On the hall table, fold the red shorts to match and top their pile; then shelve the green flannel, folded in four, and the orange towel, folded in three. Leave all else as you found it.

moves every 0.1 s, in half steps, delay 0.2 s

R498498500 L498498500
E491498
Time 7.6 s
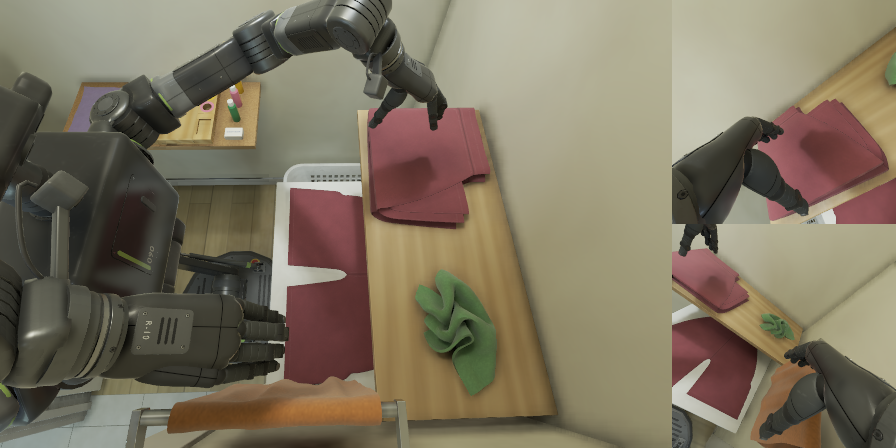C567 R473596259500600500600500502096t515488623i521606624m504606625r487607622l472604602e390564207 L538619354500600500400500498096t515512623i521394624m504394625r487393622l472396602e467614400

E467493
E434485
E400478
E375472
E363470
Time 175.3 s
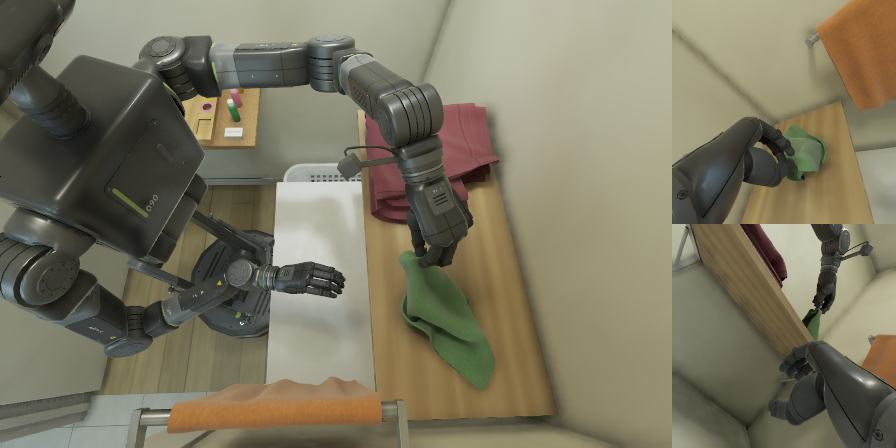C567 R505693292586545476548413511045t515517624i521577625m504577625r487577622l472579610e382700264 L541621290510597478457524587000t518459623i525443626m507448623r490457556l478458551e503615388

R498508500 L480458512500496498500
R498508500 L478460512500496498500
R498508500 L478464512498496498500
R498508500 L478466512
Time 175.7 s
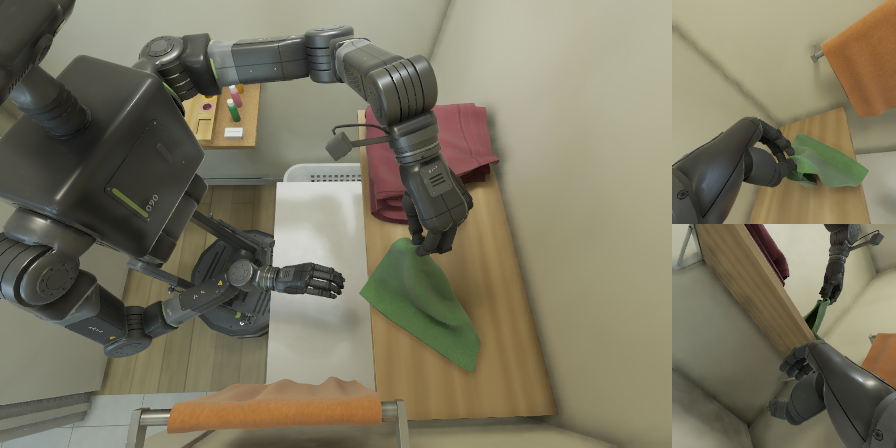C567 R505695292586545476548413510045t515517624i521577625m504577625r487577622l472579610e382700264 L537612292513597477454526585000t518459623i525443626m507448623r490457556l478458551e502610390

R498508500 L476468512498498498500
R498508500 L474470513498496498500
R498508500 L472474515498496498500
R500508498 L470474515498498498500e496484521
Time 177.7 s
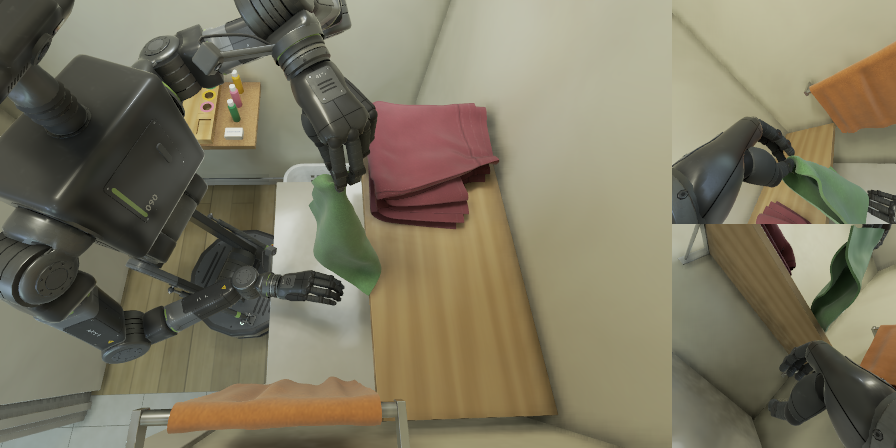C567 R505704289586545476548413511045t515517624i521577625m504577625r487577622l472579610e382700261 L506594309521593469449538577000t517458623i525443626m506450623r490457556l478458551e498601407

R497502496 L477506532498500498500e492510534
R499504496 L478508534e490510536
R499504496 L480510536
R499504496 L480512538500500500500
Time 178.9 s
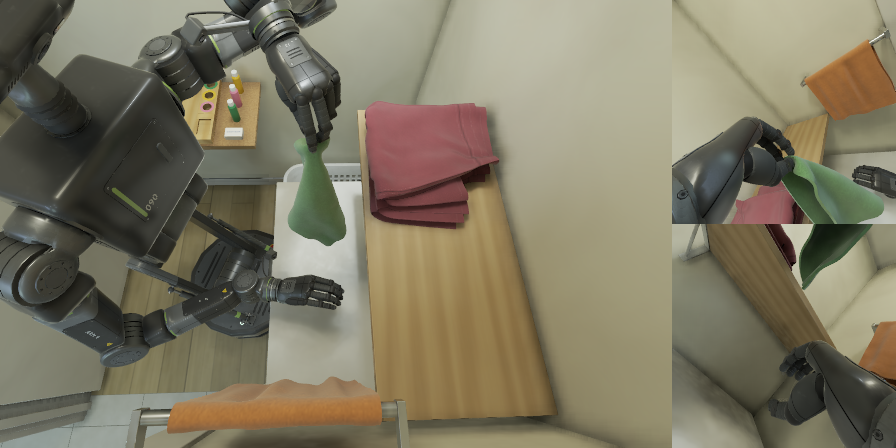C567 R505706287586545476548413511045t515517624i521577625m504577625r487577622l472579610e382699259 L496601330523591465450542576000t517457623i525442626m505454621r490457556l478458551e490609430

hold
hold
hold
hold
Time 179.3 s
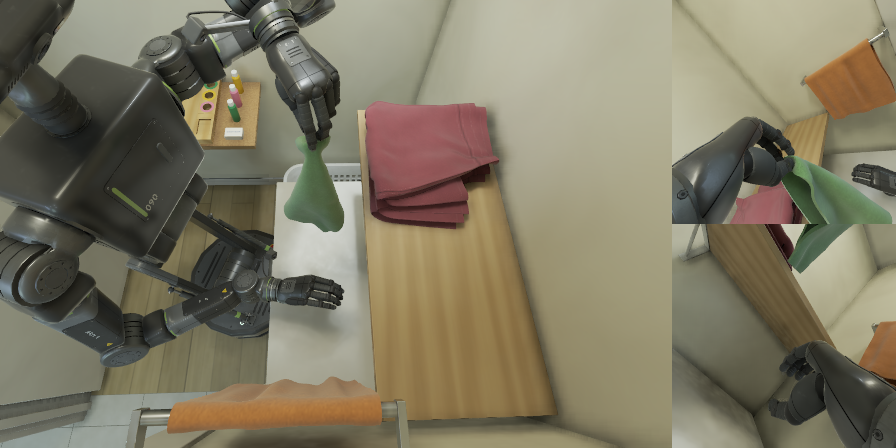C567 R505706287586545476548413511045t515517624i521577625m504577625r487577622l472579610e382699259 L496601331523591465450542576000t517457623i525442626m505454621r490457556l478458551e490609431

L501500496
hold
hold
hold
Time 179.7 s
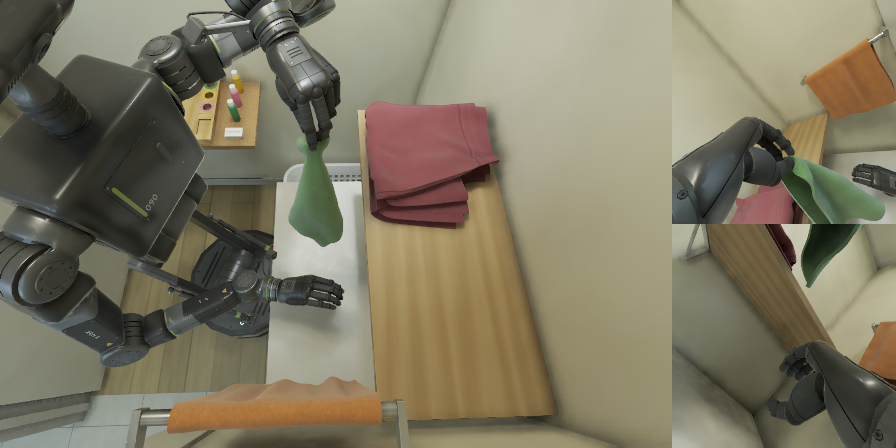C567 R505706287586545476548413511045t515517624i521577625m504577625r487577622l472579610e382699259 L496601330523591465450542576000t517457623i525442626m505454621r490457556l478458551e490609430

hold
hold
hold
hold
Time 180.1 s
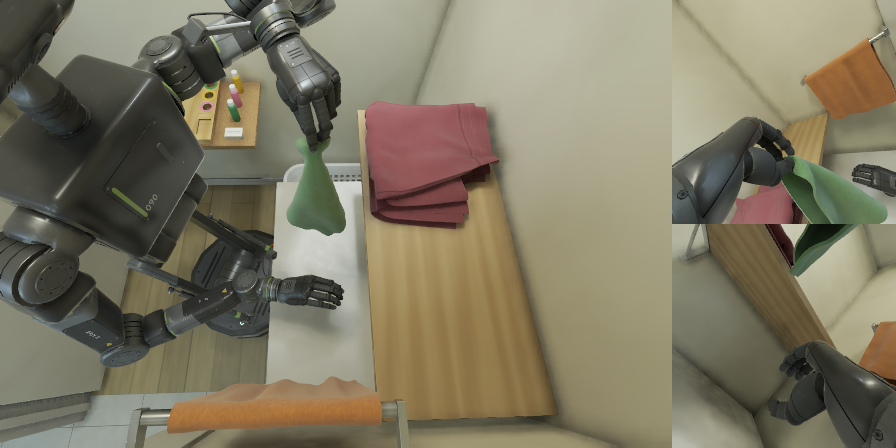C567 R505706287586545476548413511045t515517624i521577625m504577625r487577622l472579610e382699259 L496601330523591465450542576000t517457623i525442626m505454621r490457556l478458551e490609430

hold
hold
hold
hold
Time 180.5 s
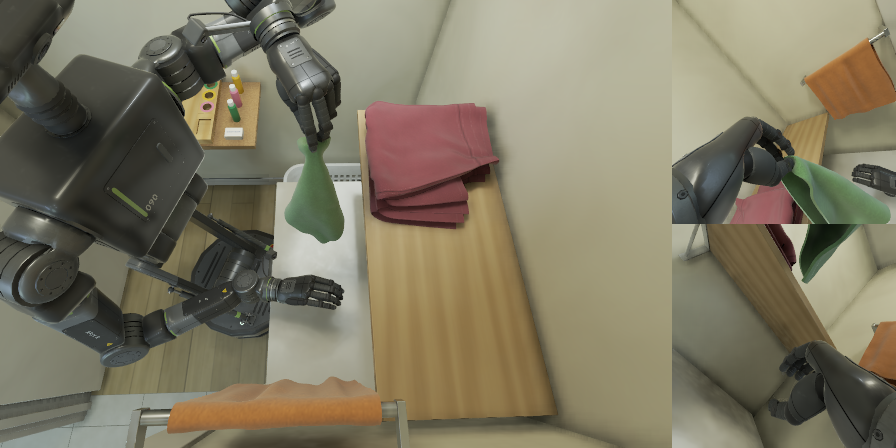C567 R505706287586545476548413511045t515517624i521577625m504577625r487577622l472579610e382699259 L496601330523591465450542576000t517457623i525442626m505454621r490457556l478458551e490609430

hold
hold
hold
hold
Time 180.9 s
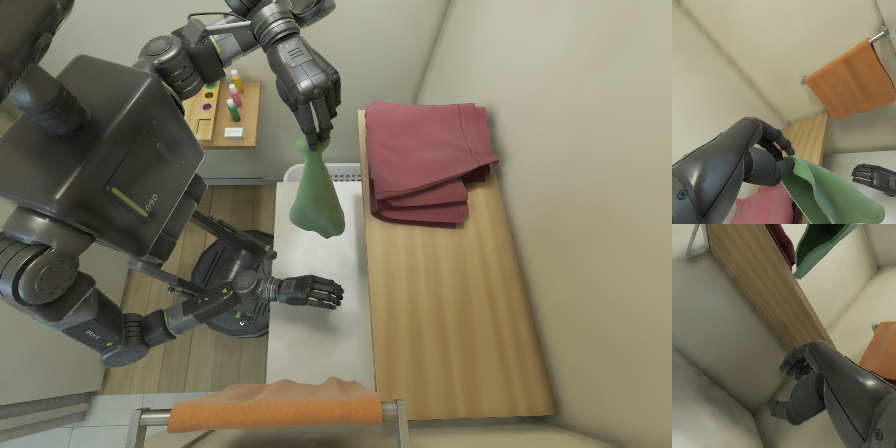C567 R505706287586545476548413511045t515517624i521577625m504577625r487577622l472579610e382699259 L496601330523591465450542576000t517457623i525442626m505454621r490457556l478458551e490609430

hold
hold
hold
hold
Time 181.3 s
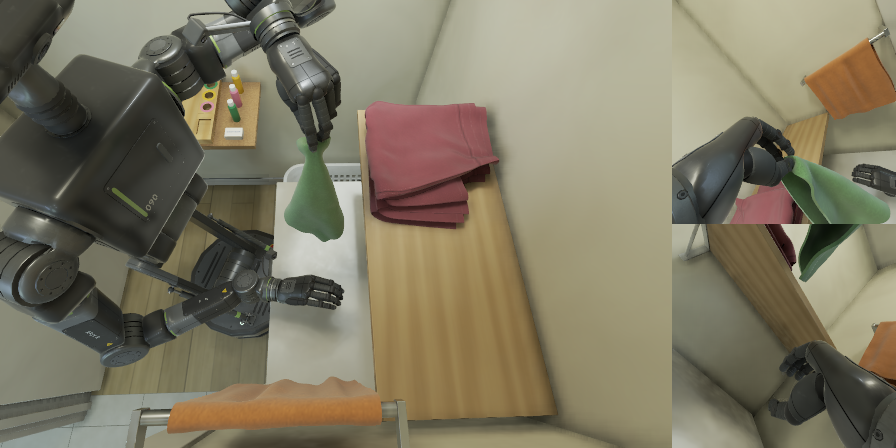C567 R505706287586545476548413511045t515517624i521577625m504577625r487577622l472579610e382699259 L496601330523591465450542576000t517457623i525442626m505454621r490457556l478458551e490609430

hold
hold
hold
hold
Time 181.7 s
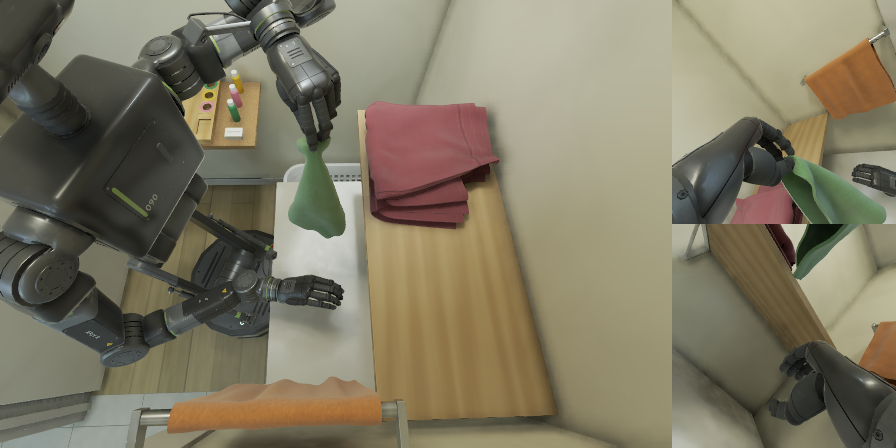C567 R505706287586545476548413511045t515517624i521577625m504577625r487577622l472579610e382699259 L496601330523591465450542576000t517457623i525442626m505454621r490457556l478458551e490609430

hold
hold
hold
hold
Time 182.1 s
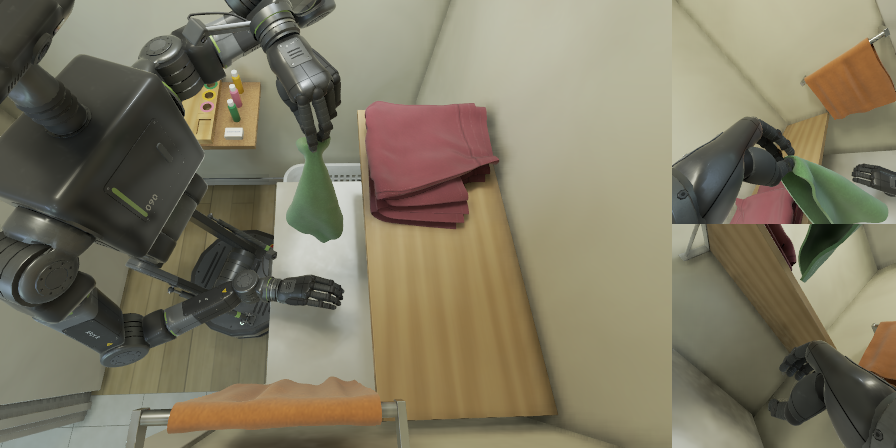C567 R505706287586545476548413511045t515517624i521577625m504577625r487577622l472579610e382699259 L496601330523591465450542576000t517457623i525442626m505454621r490457556l478458551e490609430

hold
hold
hold
hold
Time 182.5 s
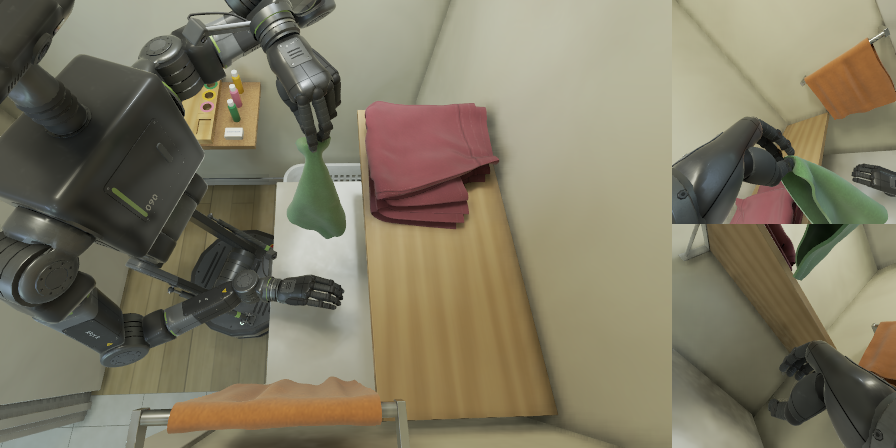C567 R505706287586545476548413511045t515517624i521577625m504577625r487577622l472579610e382699259 L496601330523591465450542576000t517457623i525442626m505454621r490457556l478458551e490609430

hold
hold
hold
hold
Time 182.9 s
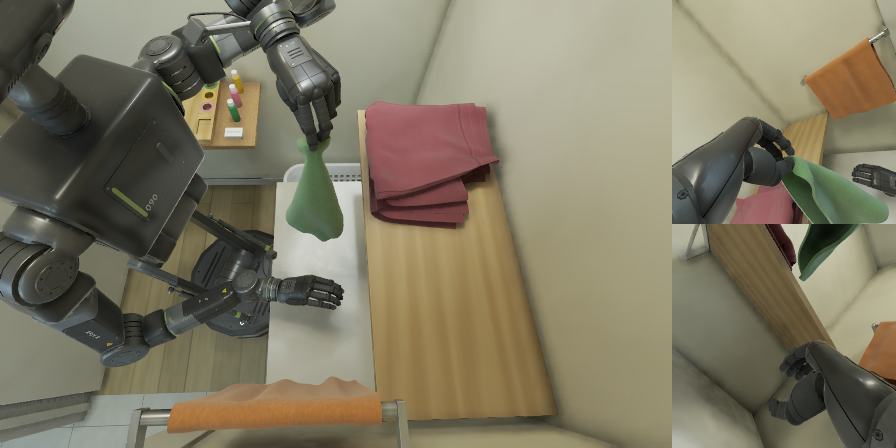C567 R505706287586545476548413511045t515517624i521577625m504577625r487577622l472579610e382699259 L496601330523591465450542576000t517457623i525442626m505454621r490457556l478458551e490609430

hold
hold
hold
hold
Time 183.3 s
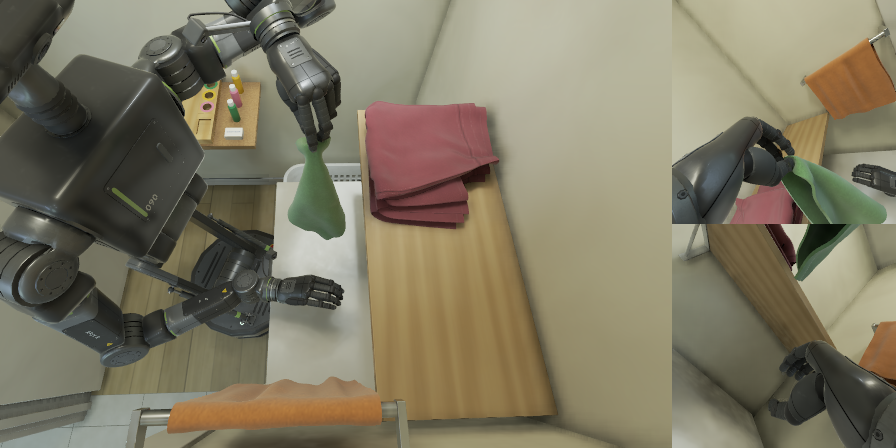C567 R505706287586545476548413511045t515517624i521577625m504577625r487577622l472579610e382699259 L496601330523591465450542576000t517457623i525442626m505454621r490457556l478458551e490609430

hold
hold
hold
hold
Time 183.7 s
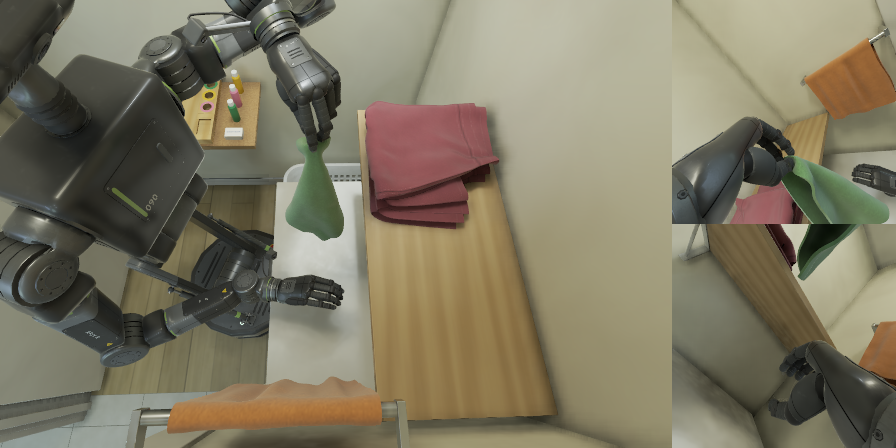C567 R505706287586545476548413511045t515517624i521577625m504577625r487577622l472579610e382699259 L496601330523591465450542576000t517457623i525442626m505454621r490457556l478458551e490609430

hold
hold
hold
hold
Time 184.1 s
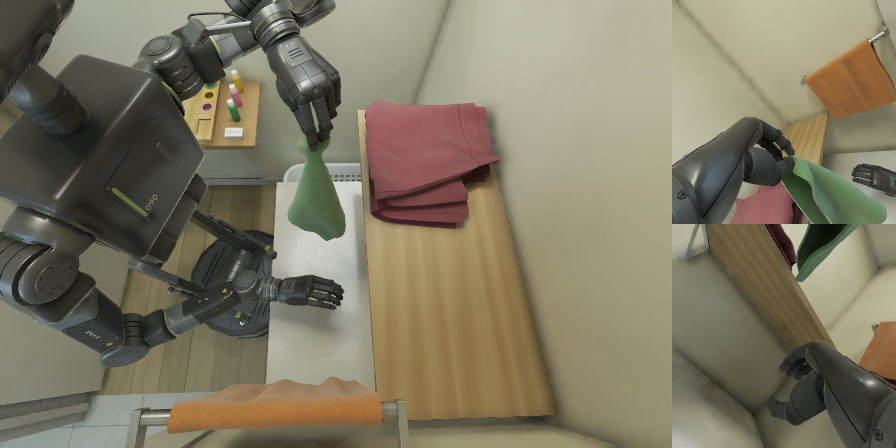C567 R505706287586545476548413511045t515517624i521577625m504577625r487577622l472579610e382699259 L496601330523591465450542576000t517457623i525442626m505454621r490457556l478458551e490609430

hold
hold
hold
hold
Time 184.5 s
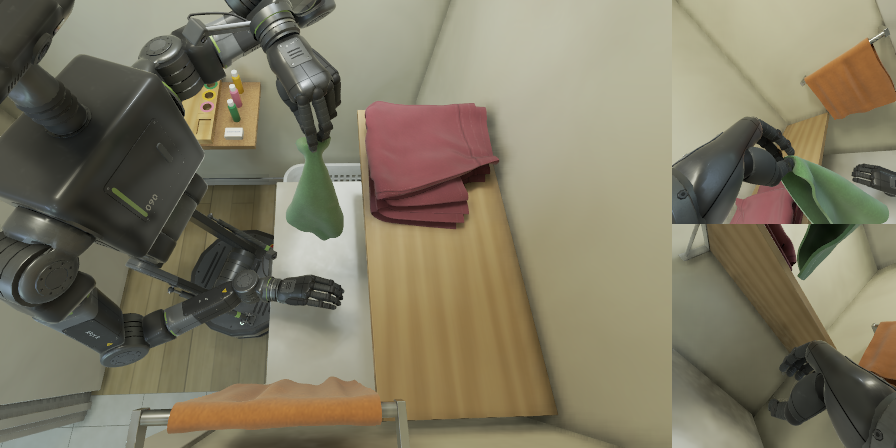C567 R505706287586545476548413511045t515517624i521577625m504577625r487577622l472579610e382699259 L496601330523591465450542576000t517457623i525442626m505454621r490457556l478458551e490609430

hold
hold
hold
hold
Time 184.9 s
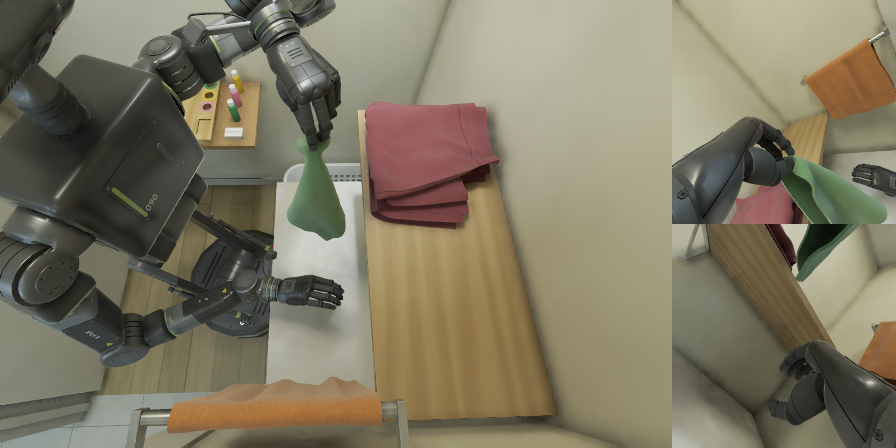C567 R505706287586545476548413511045t515517624i521577625m504577625r487577622l472579610e382699259 L496601330523591465450542576000t517457623i525442626m505454621r490457556l478458551e490609430

L502498498 B499500500
L506498497 B497500500
L508498497 B495499500
L509498496 B494499500
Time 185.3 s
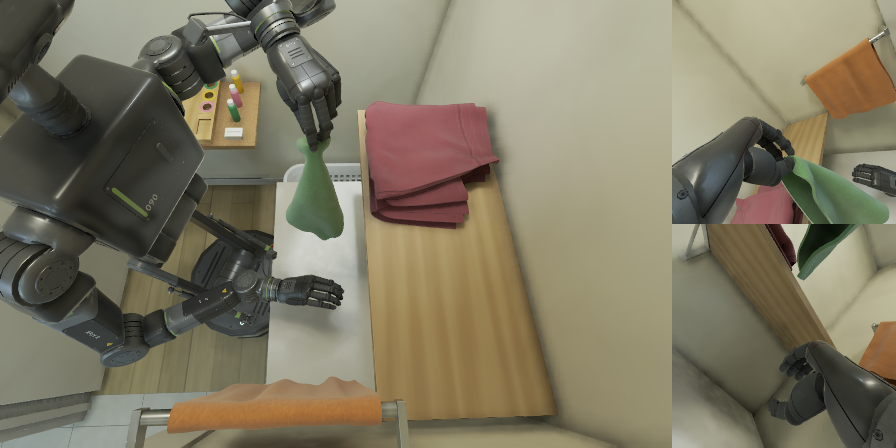C567 R505706287586545476548413511045t515517624i521577625m504577625r487577622l472579610e382699259 L496601330523591465450542576000t517457623i525442626m505454621r490457556l478458551e490609430

L513498494 B492499500
L517498493 B490499500
L521498494 B489498500
L523498494 B488498501
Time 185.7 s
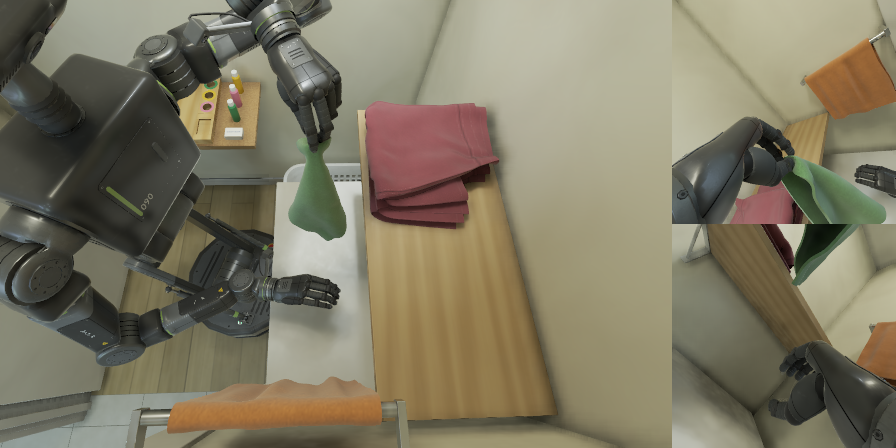C567 R502706287586545476548413511045t515517624i521577625m504577625r487577622l472579610e380699260 L496601330523591465450542576000t517457623i525442626m505454621r490457556l478458551e488610430

L525498493 B486498501
L527498491 B485499500
L529498493 B484498500
L531498492 B483498500
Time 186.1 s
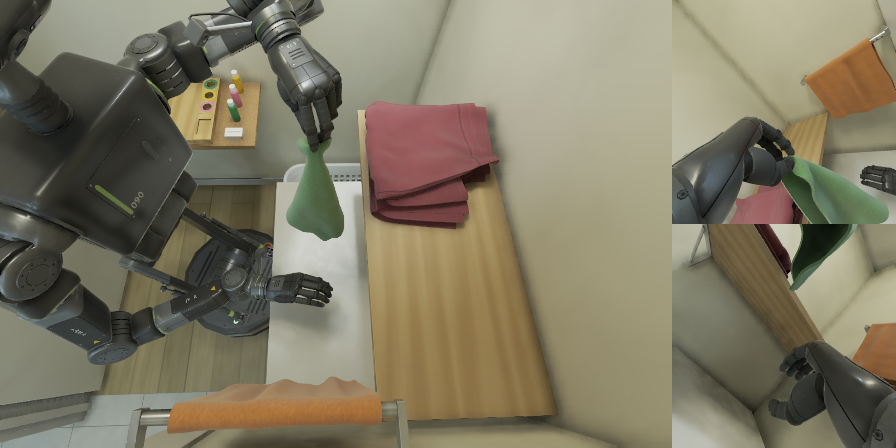C567 R497706288586545476548413511045t515517624i521577625m504577625r487577622l472579610e375699261 L496601330523591465450542576000t517457623i525442626m505454621r490457556l478458551e484611431

L531498492 B483498500
L533498490 B483498500
L531498492 B484498501
L533498492 B483498501
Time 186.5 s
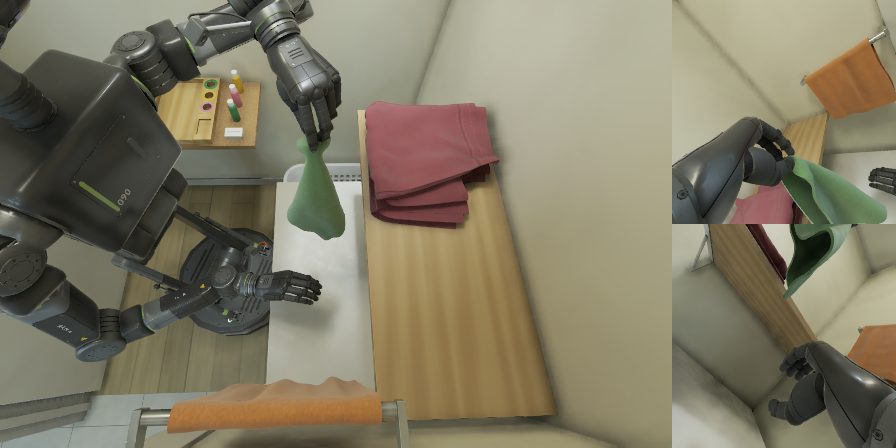C567 R489706290586545476548413511045t515517624i521577625m504577625r487577622l472579610e366699263 L496601330523591465450542576000t517457623i525442626m505454621r490457556l478458551e477612430

L533498492e502498498 B483498500
L529498493e502498498 B484498500
L527496493 B485498500
L529498493 B486498500
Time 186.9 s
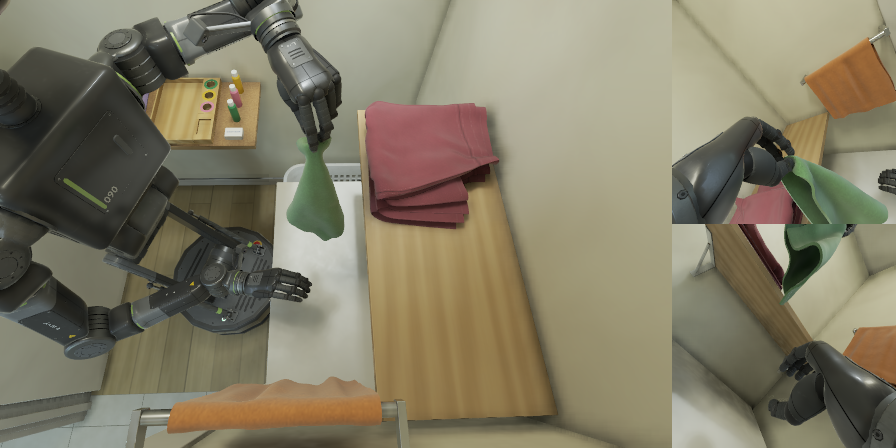C567 R484706291586545476548413511045t515517624i521577625m504577625r487577622l472579610e361699264 L496601330523591465450542576000t517457623i525442626m505454621r490457556l478458551e472612430

L525500494 B487498500
L523500494 B488498500
L521500494 B489499500
L515496495500500498500 B492499500
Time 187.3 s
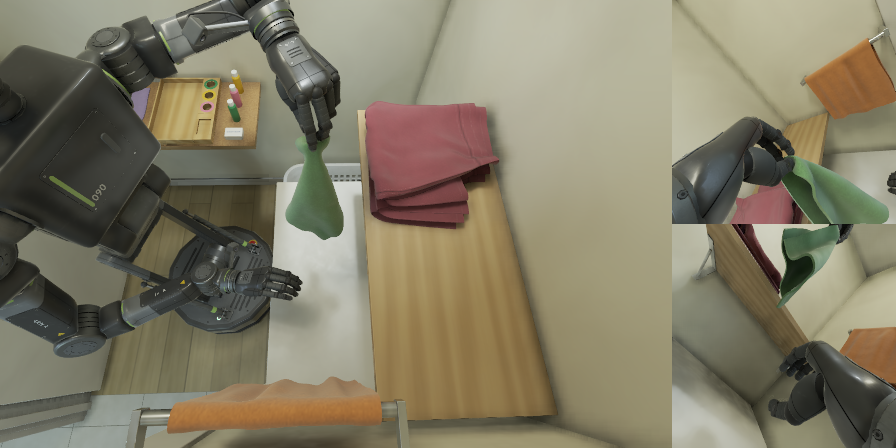C567 R477706293586545476548413511045t515517624i521577625m504577625r487577622l472579610e354699265 L496601330523591465450542576000t517457623i525442626m505454621r490457556l478458551e466613429

L511498496 B493499501
L511500496 B495499501
L507500495 B496500500
hold
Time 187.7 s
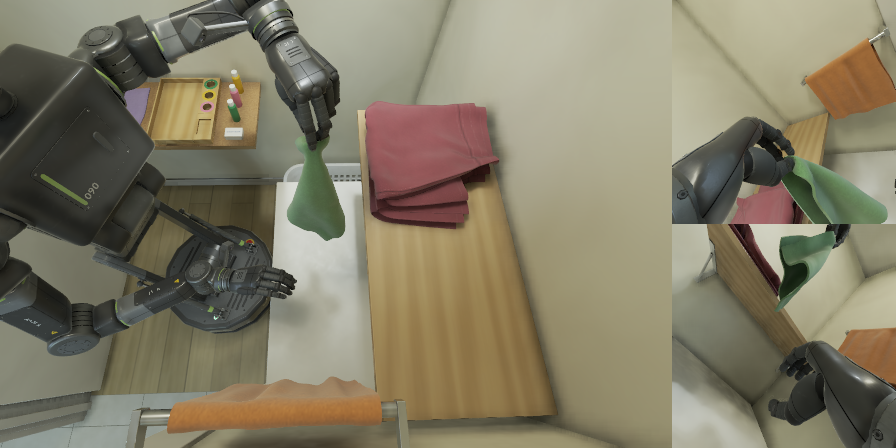C567 R474706293586545476548413511045t515517624i521577625m504577625r487577622l472579610e352699265 L496601331524591465450542576000t517457623i525442626m505454621r490457556l478458551e464613429

hold
hold
hold
hold
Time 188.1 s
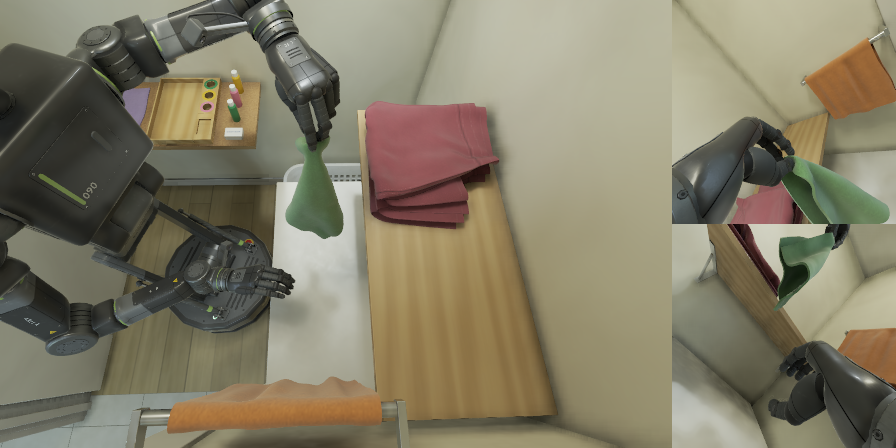C567 R474706293586545476548413511045t515517624i521577625m504577625r487577622l472579610e351699266 L496601331524591465450542576000t517457623i525442626m505454621r490457556l478458551e463613429

hold
hold
hold
hold
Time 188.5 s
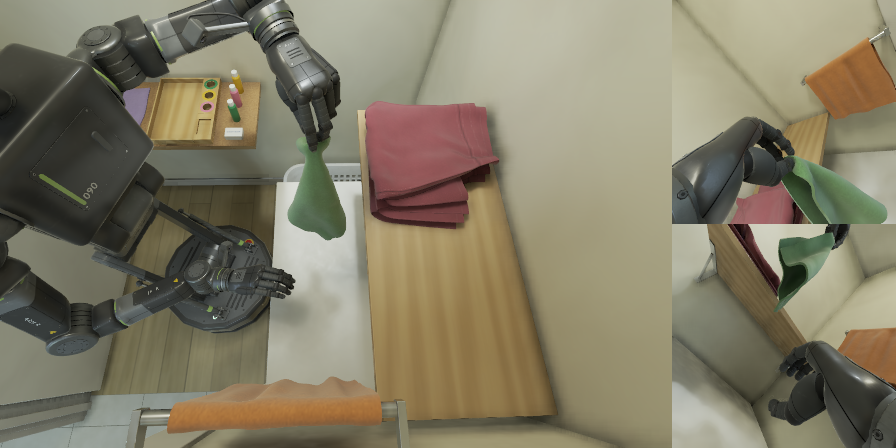C567 R474706293586545476548413511045t515517624i521577625m504577625r487577622l472579610e351699266 L496601330524591465450542576000t517457623i525442626m505454621r490457556l478458551e463613429

hold
hold
hold
hold
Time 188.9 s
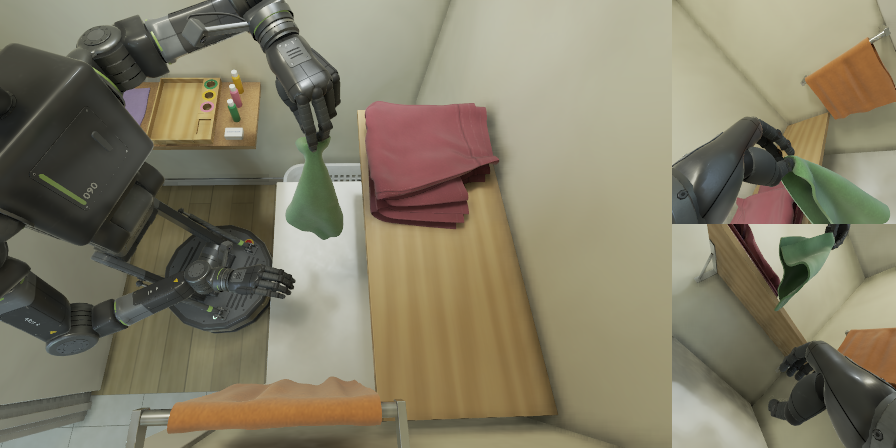C567 R474706293586545476548413511045t515517624i521577625m504577625r487577622l472579610e351699266 L496601330524591465450542576000t517457623i525442626m505454621r490457556l478458551e463613429

hold
hold
hold
R498498498504500499500t500504500i500497500m500496500r500496500l500497500 L499502496500498502500
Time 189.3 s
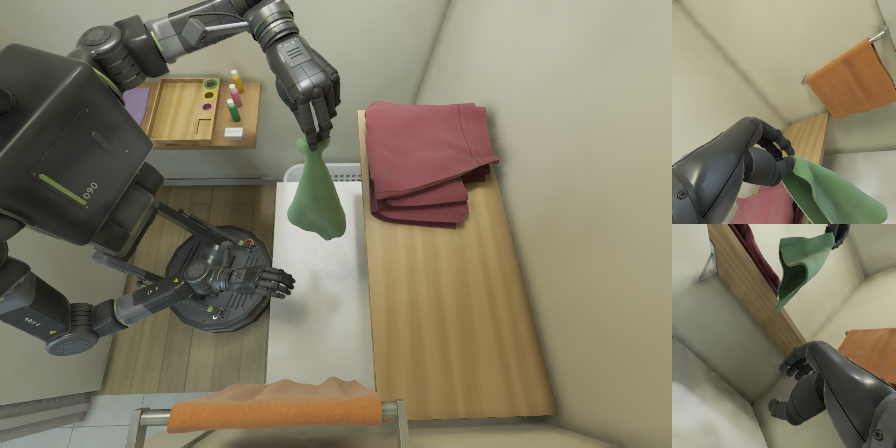C567 R474706293586545476548413511045t515517624i521577625m504577625r487577622l472579610e351699266 L496601330524591465450542576000t517457623i525442626m505454621r490457556l478458551e463613429

R498496498508502501500i500496500l500496500 L499506492501494504500
R495494497512502500500t500502500i500501500m500499500r500496500 L500512488503490506500
R495492497516504499500t501508499i500497500m500499500 L500516486503486508500
R495492495522504500500t500501500i500498500m500499500 L499524482504484510500
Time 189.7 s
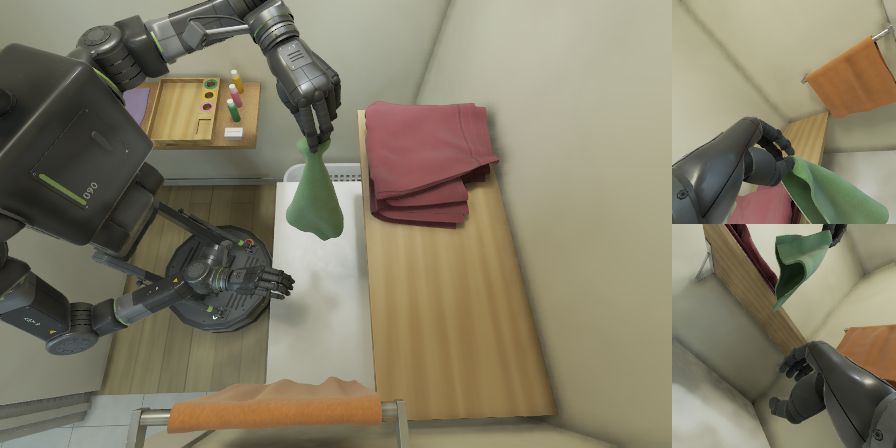C567 R474706293586546477549413507039t515520624i521574625m504574625r487574622l472576610e351699266 L496602330523591466447541574000t517457623i525442626m505454621r490457556l478458551e463613428

R495492495526504499500t500505499m500498499 L501526480504480511500
R493490493526506499500t499497500m500499500 L501528480506480511500
R493492493526506499500 L500528478506480511500
R493492493526506499500 L500528478506480511500
